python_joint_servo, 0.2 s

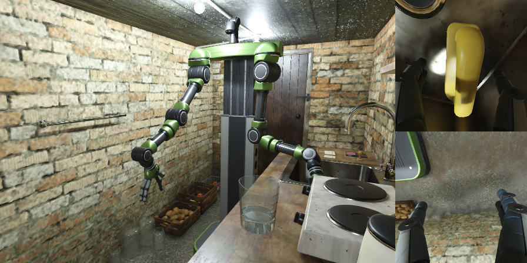R joints 0 42 28 0 -111 0, 600 -221 803, 0 0 -100, 100 0 0, 126, tips 0 -75 146, 12 74 147, -12 74 147. L joints 67 -13 97 37 -52 123, 282 538 775, 10 8 -99, 90 42 12, 126, tips 0 72 146, 12 -72 147, -12 -73 147. Torso joints 689. Camera 1546 558 1326, -87 -47 -16, -47 88 -1
right.servo_j([0.000, 0.733, 0.497, 0.000, -1.929, 0.000])
right.gripper.move(0.126)
right.move_thumb(0.000, -0.075, 0.146)
right.move_index(0.012, 0.074, 0.147)
right.move_middle(-0.012, 0.074, 0.147)
left.servo_j([1.170, -0.220, 1.702, 0.649, -0.905, 2.143])
left.gripper.move(0.126)
left.move_thumb(0.000, 0.072, 0.146)
left.move_index(0.012, -0.072, 0.147)
left.move_middle(-0.012, -0.073, 0.147)
torso.move(0.689)

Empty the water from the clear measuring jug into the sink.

left.move_thumb(0.000, 0.075, 0.145)
left.move_index(0.012, -0.074, 0.146)
left.move_middle(-0.012, -0.074, 0.146)
